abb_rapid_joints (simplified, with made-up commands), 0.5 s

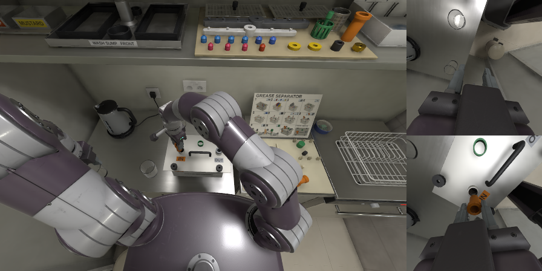R joints -44 34 27 73 0 46 88, 393 135 255, -1 0 -100, -70 -71 0, 32. L joints 54 -10 27 120 1 42 -136, 217 402 361, 1 0 -100, -99 -16 -1, 44. Torso joints 942. Base. Camera 12 5 906, 55 1 -83, 3 -100 0
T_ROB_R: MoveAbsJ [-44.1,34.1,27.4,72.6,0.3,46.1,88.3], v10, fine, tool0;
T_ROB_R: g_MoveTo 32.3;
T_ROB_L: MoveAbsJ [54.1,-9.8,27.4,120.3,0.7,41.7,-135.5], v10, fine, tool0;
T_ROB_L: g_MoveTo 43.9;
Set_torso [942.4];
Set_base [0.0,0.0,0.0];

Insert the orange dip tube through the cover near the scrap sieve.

T_ROB_R: MoveAbsJ [-42.5,35.9,28.0,71.9,0.3,44.3,86.8], v50, fine, tool0;
T_ROB_R: g_MoveTo 1.2;
T_ROB_L: MoveAbsJ [54.2,-9.8,27.4,120.4,0.7,41.7,-135.6], v10, fine, tool0;
Set_base [0.0,-0.1,0.0];
